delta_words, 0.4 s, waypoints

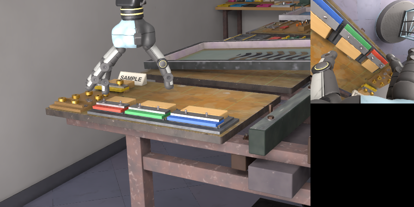R -70 338 1348, -1 100 1, -99 -1 -11, 148, tips 0 -87 176, 30 125 157, 0 84 178, -30 124 157. Base. Camera 431, -2 28 96, 100 6 0

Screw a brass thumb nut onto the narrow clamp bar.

R left 21 up 1 away 29 ccw 1 tipleft 1 close 29t500514500i500500500m500483500r500500500 B500500500
